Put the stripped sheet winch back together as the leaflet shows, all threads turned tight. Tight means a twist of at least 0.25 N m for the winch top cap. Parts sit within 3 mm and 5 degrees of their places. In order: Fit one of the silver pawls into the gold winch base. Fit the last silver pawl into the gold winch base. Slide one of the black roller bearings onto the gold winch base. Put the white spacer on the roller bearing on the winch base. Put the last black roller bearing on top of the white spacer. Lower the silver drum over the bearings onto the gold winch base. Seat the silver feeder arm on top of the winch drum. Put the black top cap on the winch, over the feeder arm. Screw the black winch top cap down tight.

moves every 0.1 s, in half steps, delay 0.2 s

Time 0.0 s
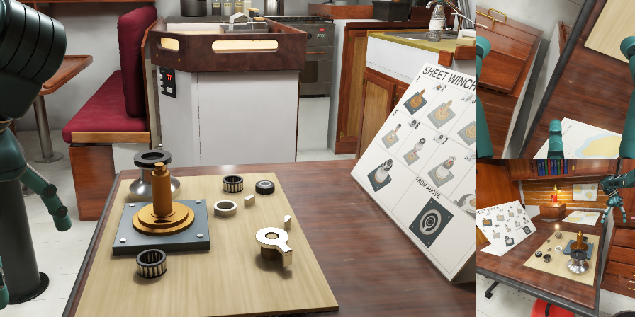C521 R426569359500600501600500493148t500416653i573542653m427542653e399498404

hold
R507498508506486500500t500506500i495497500m505497500
R517494520516466497500t500512500i490494500m510494500
R532488532516446497500i490494500m510494500
R540486544503434497500t500509500i491495500m509495500
R546484556491426497500t500506500i491495500m509495500
R553482571486422496500t500505500i491495500m509495500
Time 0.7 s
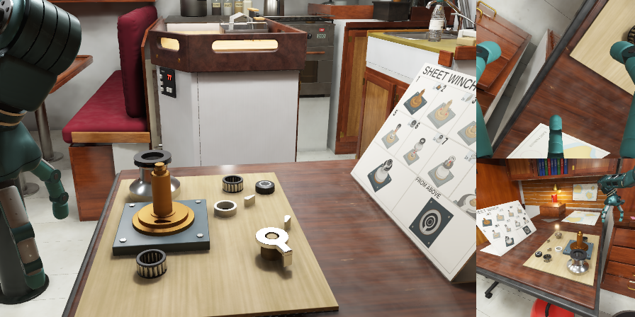C521 R431567364500600509598498521129t500427653i563536653m437536653e400498406

R562478578487420498500t500505500i491495500m509495500
R567478581491422499500t500507500i491495500m509495500
R571478580497428499500t500508500i491495500m510495500
R572480581500436500500t500508500i490494500m510494500
R572480581500442500500t500508500i490494500m510494500
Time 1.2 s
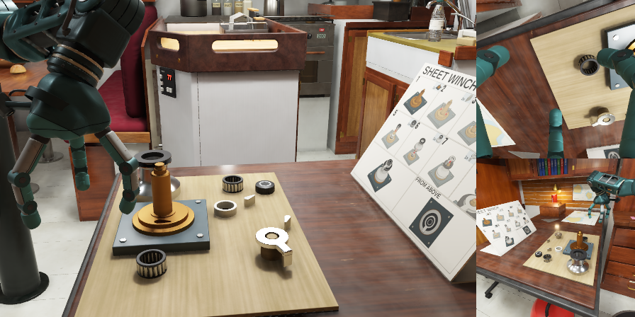C521 R446562382500600499562500579103t500437653i550529653m450529653e399512426

R572480583500448500500t500508500i490494500m510494500
R572480583502454499500t500508500i490494500m510494500
R572482583502458499500t500508500i489494500m511494500
R572484583502462499500t500511500i489494500m511494500
R572486583500466500500t500512500i495497500m505497500
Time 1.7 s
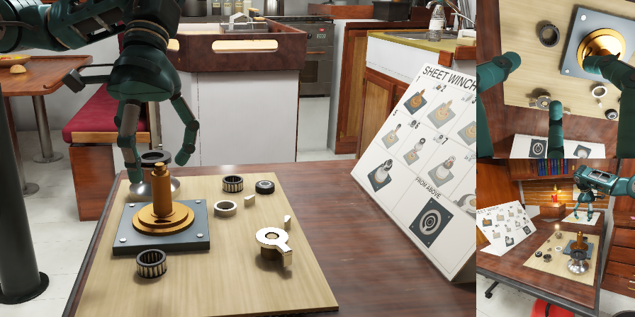C521 R464557404500600500518500598072t500449653i536521653m464521653e404511438

R572488583500468500500t500512500i495497500m505497500
R572494583500470500500t500513500
R568500576501474497500t500506498i490494497m510494497
R551512559501480497500t500502500i498499500m501499500
R531518536502488499500t500503500
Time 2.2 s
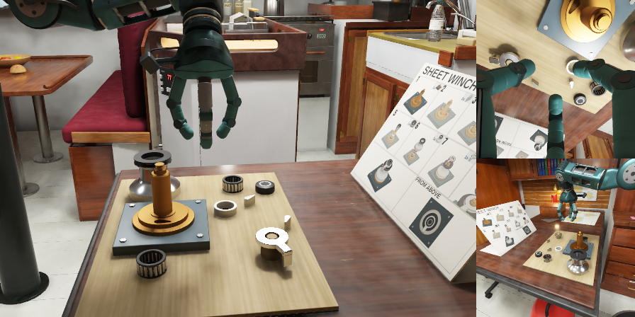C521 R483554425499600499488500599046t500467653i526515653m474515653e415503448

R513512515i503502501m497502501
R503504503t500503500
R499500498499500498500
hold
hold
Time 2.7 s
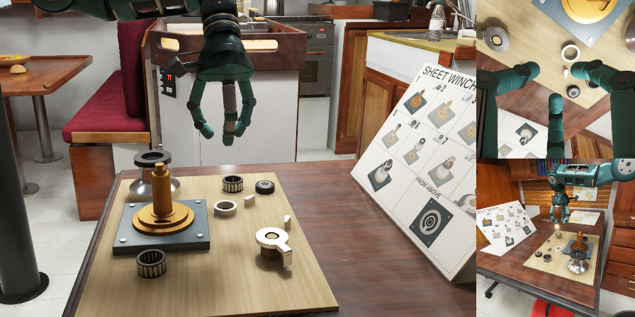C521 R489557432499600500481500598042t500471653i525514653m475514653e420497452

B503500500
R500500500 B514500500
B529500500
B540500500
B541500500
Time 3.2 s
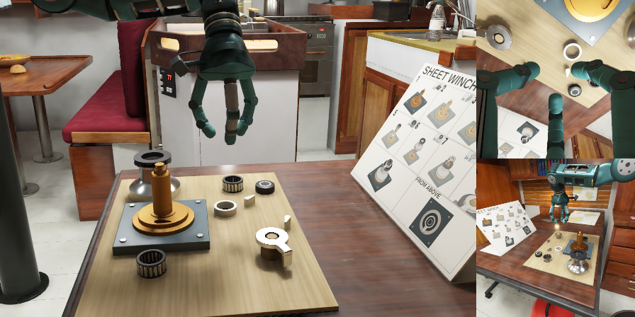C521 R491556432501600500481500598042t500471653i525515653m475515653e421497451

B532500500
B516500500
hold
hold
hold
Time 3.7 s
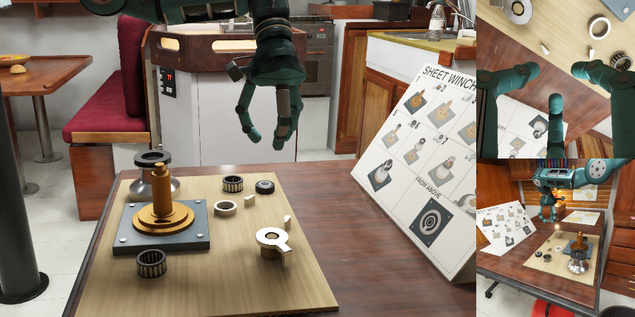C521 R510558431499600500481500598042t500471653i525515653m475515653e438497451

hold
hold
hold
hold
hold
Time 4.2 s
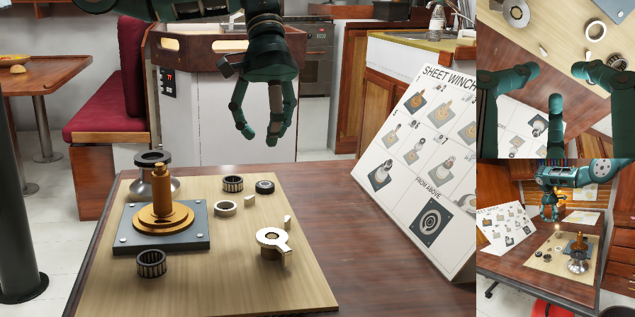C521 R507557431500600500481500598042t500471653i525515653m475515653e437497450

R503474497499498498500
R521454493
R537436490500496500500
R537430490501494502500
R528434490500494500500
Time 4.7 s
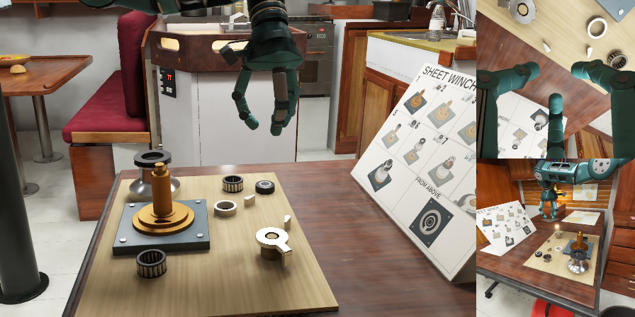C521 R509550430501600500480501598042t500471653i525515653m475515653e439495450

R519448494
R508472497500498500500
R504490499
hold
hold
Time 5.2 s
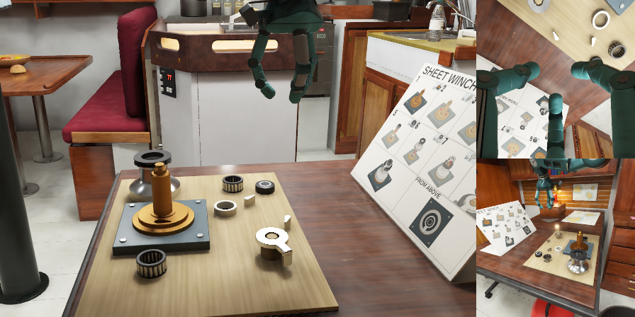C521 R515538428500600500476500597042t500471653i525515653m475515653e445485449

hold
hold
R499500503
R499500503
hold
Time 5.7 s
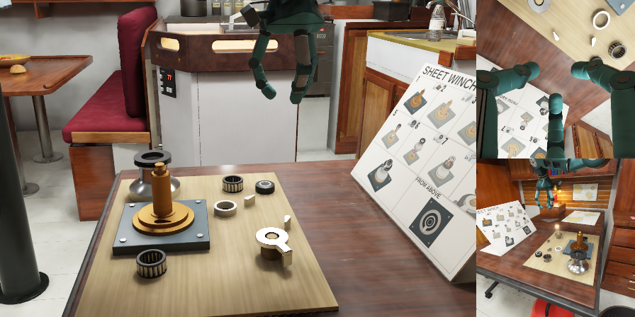C521 R515538428500600500476500597042t500471653i525515653m475515653e445485449

hold
hold
hold
R500506500
R501516502e500518500
R501528502e500532500
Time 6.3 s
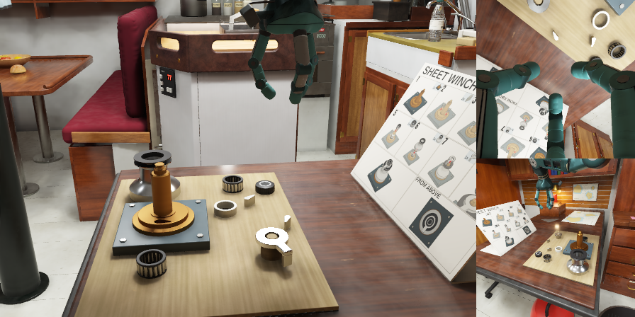C521 R515538428500600500476500597042t500471653i525515653m475515653e445485449

R500538500e500544500
R500546500e500546500
R500556500e498548501
R500556500e498548501
R500552500e500548500
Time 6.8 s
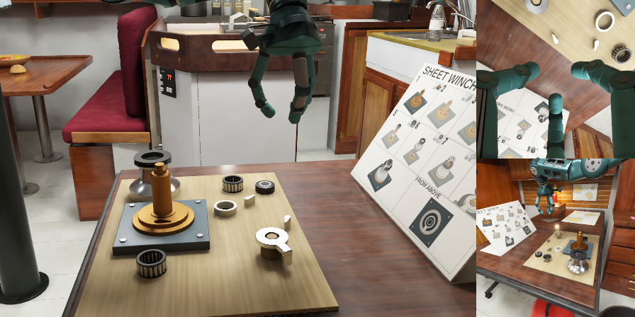C521 R515548428500600500476500597042t500471653i525515653m475515653e445493449

R499548498e499548498
R499546498e499546498
R500544500e500544500
R500540500e500544500
R500542500e500544500
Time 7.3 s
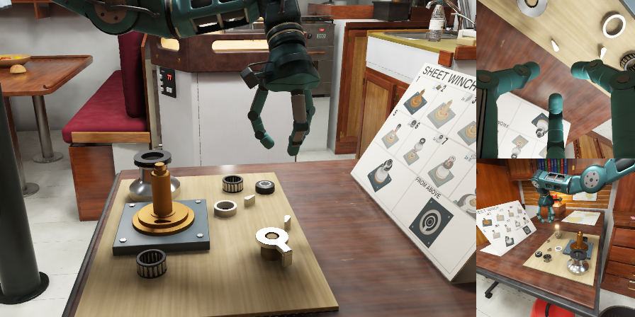C521 R515561428500600500476500597042t500471653i525515653m475515653e445506449

R500542500e500544500
R500544500e500544500
R500546500e500546500
R500546500e500546500
R500546500e500546500
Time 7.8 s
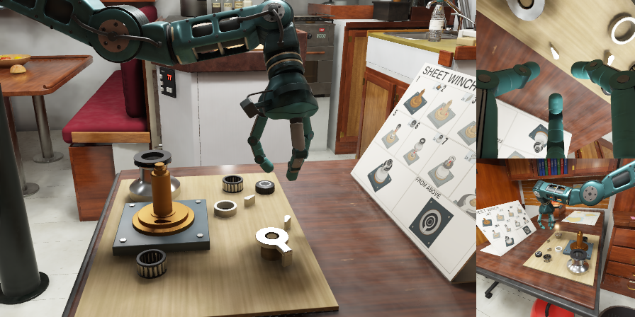C521 R515572428500600500476500597042t500471653i525515653m475515653e445517449

R500544500e500546500
R500544500e500546500
R500540500e500546500
R500532500e500544500
R500522500e500532500
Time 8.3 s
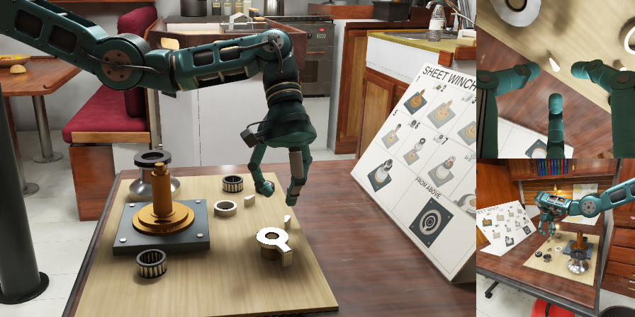C521 R515584428500600500476500597042t500471653i525515653m475515653e445529449

hold
hold
hold
hold
hold
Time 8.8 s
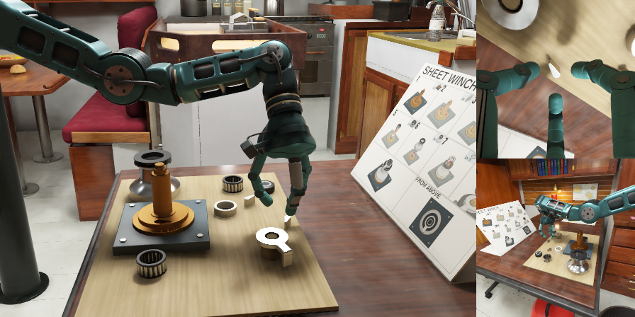C521 R515588428500600500476500597042t500471653i525515653m475515653e445535449

R506510498500490500500t500502499i498499499m502499499
R512518498500482500500t500505499i493496498m507496498
R508526497500486500500t500502499i498499499m502499499
R504528499t500505499i494496498m506496498
R500530500t500499501i502501501m498501501
R500524500500500500500
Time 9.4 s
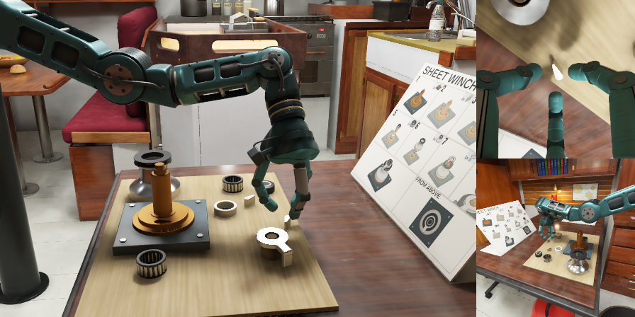C521 R517592428500600500468500595034t500474652i521512651m479512651e445535448

R500516500
R500510500
hold
hold
hold
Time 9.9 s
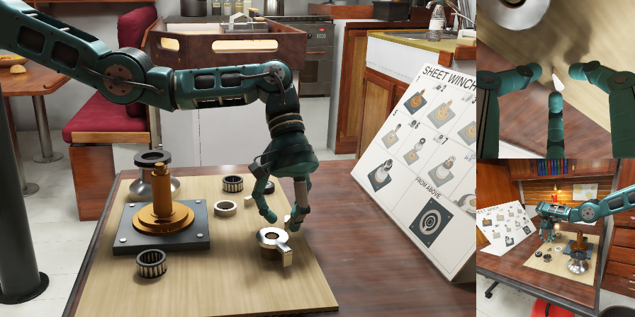C521 R517596428500600500468500595036t500473653i523513652m477513652e445535448

Rt500504502i497498501m503498501
hold
hold
Rt500506500i497498501m504498500
Rt500507499i497498500m504497499
Rt500507499i497498501
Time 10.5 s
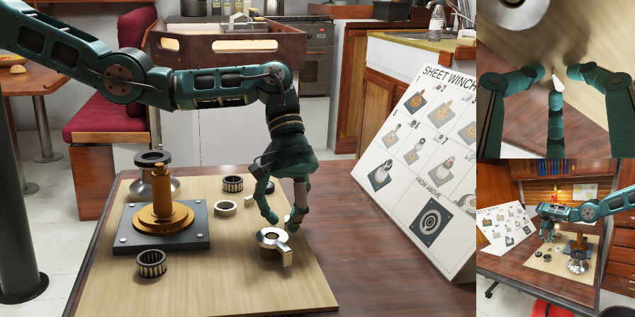C521 R517596428500600500468500595030t500477654i520512653m480512653e445535448

Rt500507498i497498500m503498499
Ri497498501m502499500
Rt500503499i496498500
Ri496498500
Ri495497499
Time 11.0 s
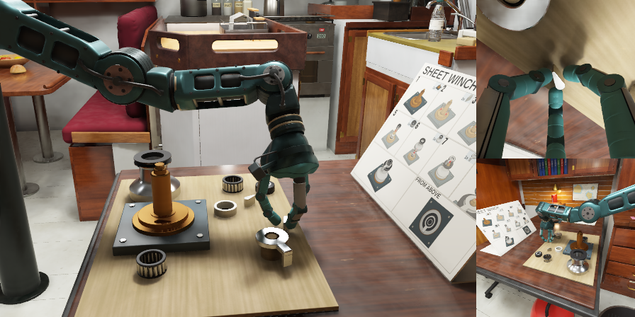C521 R517596428500600500468500595017t500487652i516509654m484509652e445535448

Ri495497498
Ri494497498
Ri494496497
Rt500501500i493496497m501500499
Rt500502500i493496496
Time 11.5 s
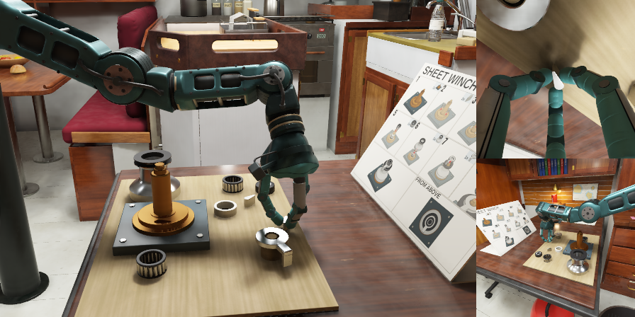C521 R517596428500600500468500595013t500487652i512507654m484509653e445535448

Rm502499498
Rt500503499i493496496
R500496500m503498499
R500488500e500486500
R500476500e500474500
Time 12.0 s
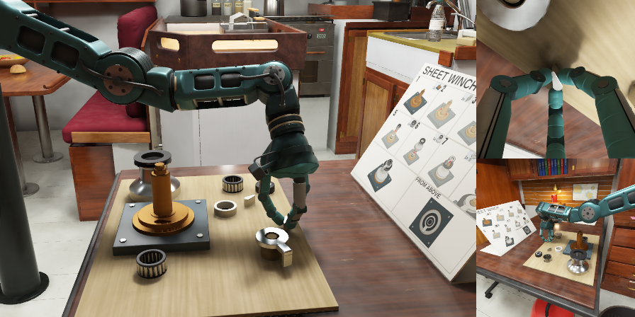C521 R517596428500600500468500595012t500487653i510506653m484509652e445535448

R500466500e500462500
R500458500e500458500
R500450500e500458500
R500448500e500460500
R498454501e498462501
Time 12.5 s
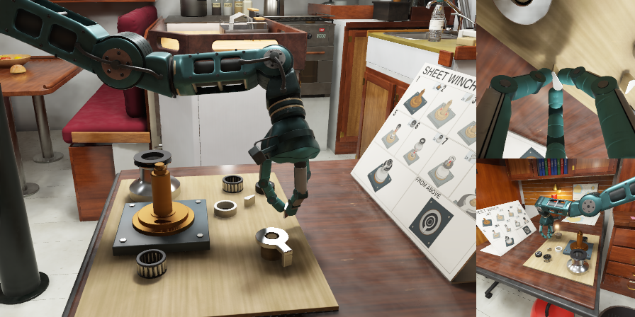C521 R517588428500600500468500595012t500488653i510506653m484509652e445528448

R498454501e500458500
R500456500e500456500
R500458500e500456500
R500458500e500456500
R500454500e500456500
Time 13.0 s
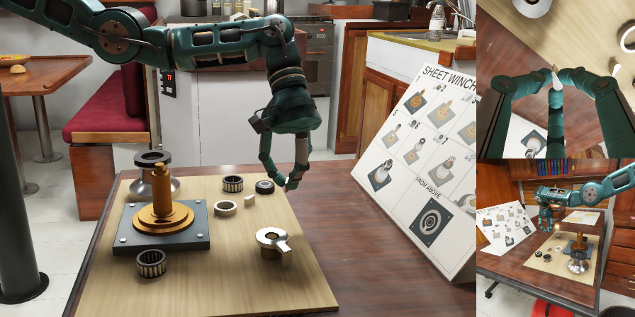C521 R517576428500600500468500595012t500488653i510506653m484509652e445518448

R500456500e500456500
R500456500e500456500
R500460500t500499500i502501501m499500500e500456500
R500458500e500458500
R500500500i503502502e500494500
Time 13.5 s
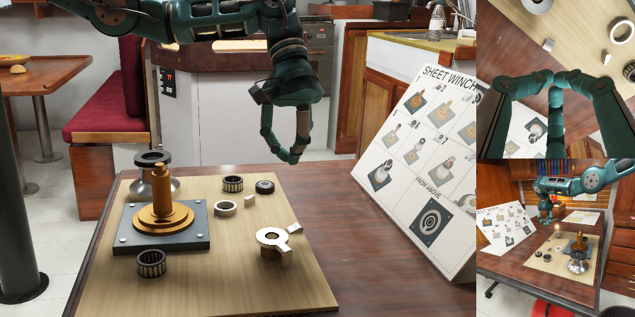C521 R517565428500600500468500595005t500489652i505503650m486508652e445506448

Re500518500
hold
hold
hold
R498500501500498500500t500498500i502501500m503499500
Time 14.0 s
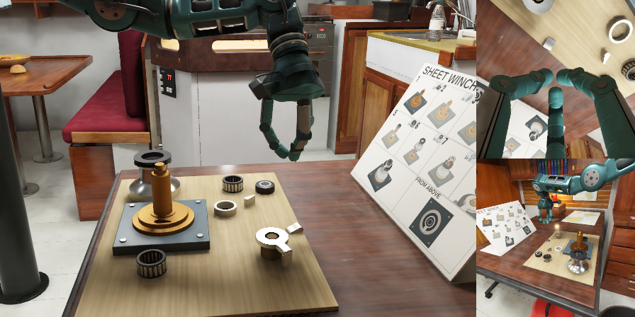C521 R517564428500600500468500595011t500488653i509505653m485509652e445504448

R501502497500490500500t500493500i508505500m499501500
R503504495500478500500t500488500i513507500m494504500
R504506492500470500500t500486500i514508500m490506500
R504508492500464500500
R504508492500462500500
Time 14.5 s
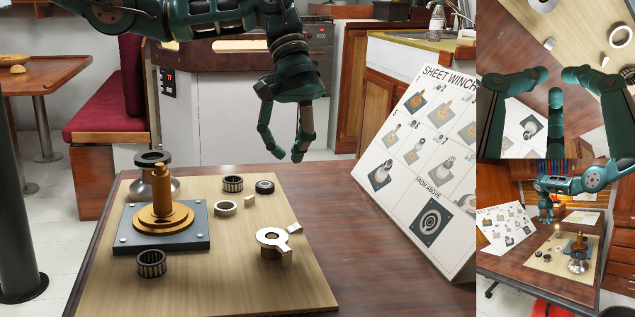C521 R517564427500600500458500591024t500479653i517510652m482510652e444506448

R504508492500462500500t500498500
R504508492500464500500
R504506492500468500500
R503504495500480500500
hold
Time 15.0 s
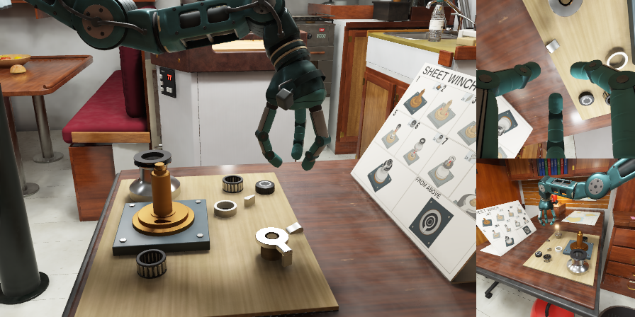C521 R518566425500600500431500573040t500471653i524514652m476514652e441511445

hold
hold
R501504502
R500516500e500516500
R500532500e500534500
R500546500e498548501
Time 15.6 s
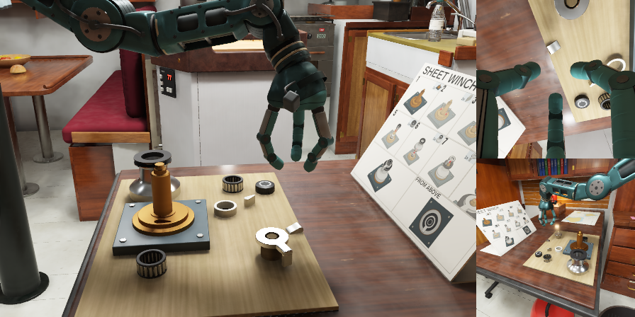C521 R518567425500600500427500568040t500471653i524514652m475514652e440512445

R500554500e498548501
R500556500e498546501
R500550500e500544500
R500544500e500546500
R500542500e500546500
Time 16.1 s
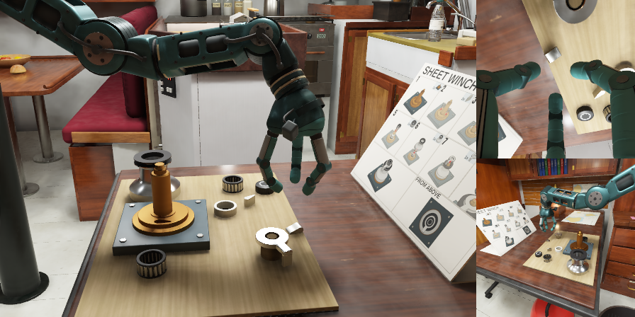C521 R518579425500600500427500568040t500471653i524514652m475514652e440523445

R500542500e500546500
R500534500e500546500
R500518500e500530500
hold
hold
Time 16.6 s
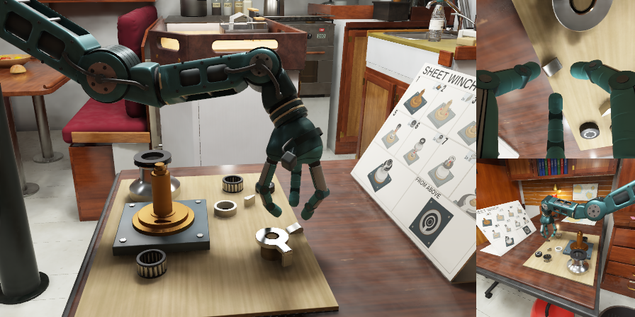C521 R518590425500600500427500568040t500471653i524514652m475514652e440535445

hold
hold
R503516501
R503530501
R503534501
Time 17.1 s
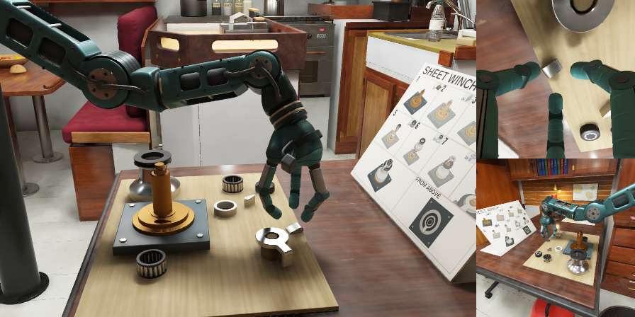C521 R518590425500600500427500568040t500471653i524514652m475514652e440536445

R502528499
R500520500
R500512500
R500508500
hold
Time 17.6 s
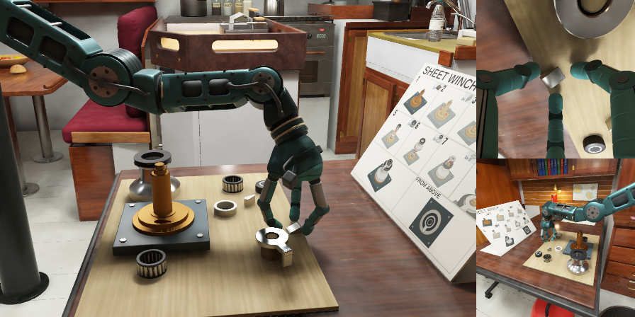C521 R519597425500600500427500568040t500471653i524514652m475514652e441535445

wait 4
R499500498
hold
hold
hold
Rt500506500i495497500m504498500
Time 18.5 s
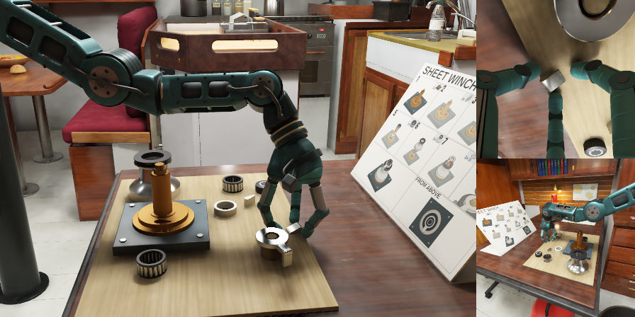C521 R519598425500600500427500569040t500471653i524514652m475514652e441535444

Rt500511500i491495500m509495500
Rt500503499i496498499m503498499
Rt500506498i492495497m508495497
Rt500509496i488493495m512493495
hold
Rt500497501i501501502m496503502
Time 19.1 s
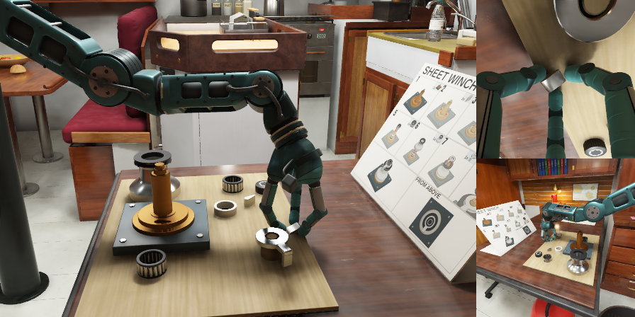C521 R519598425500600500427500569023t500479651i516510651m483510651e441535444

Rt500499500i505503502m499500500
Rt500503499i503502501m504498498
Rt500508497i494496496m510494495
Rm509495496
hold
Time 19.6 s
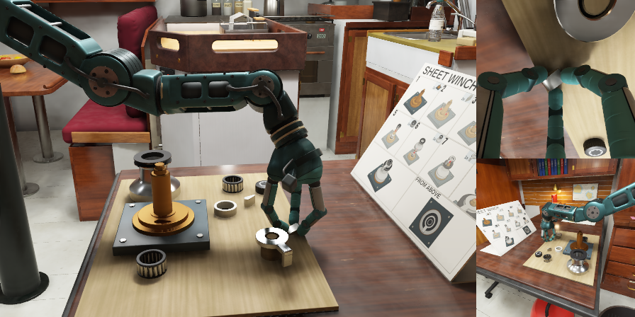C521 R519598425500600500427500569019t500481651i513508650m484509651e441535444

hold
R495480516500502500500t500507497i499499500
R489460537500504500500
R481460570499506498500
R472474594500508500500
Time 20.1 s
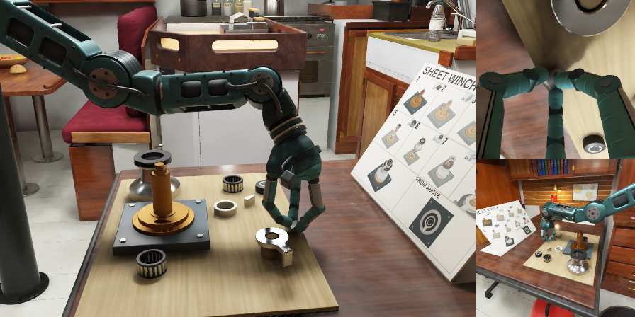C521 R518596427500600500428500569012t500482651i506504647m485509651e440536445

R469488609501510502500
R470494611501510502500
R470500611500508500500
R469502609500508500500
R469502609501510502500
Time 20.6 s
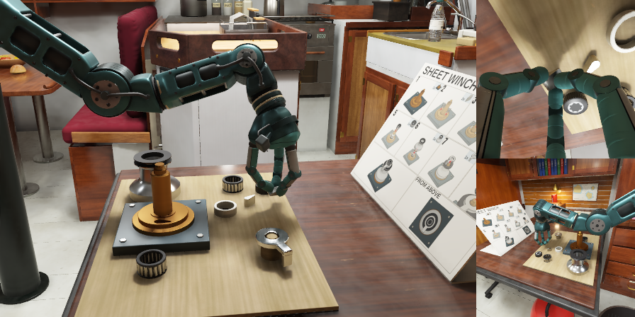C521 R511591452500600500433500574012t500482651i506504647m485509651e435543457

R469504609501510502500
R471506609500508500500
R472508604502508499500
R476506586502508499500
R481506563
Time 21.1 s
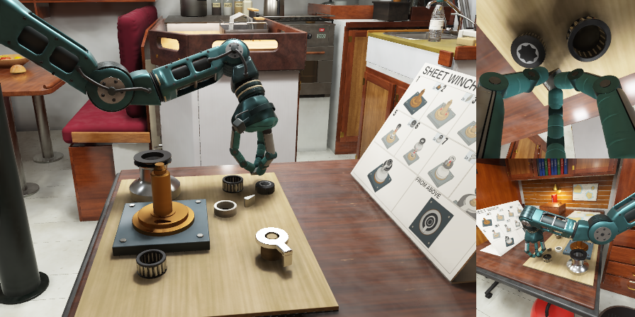C521 R504592480501600499439501579012t500482651i506504647m485509651e431545472

R491502535501502502500
hold
hold
hold
hold
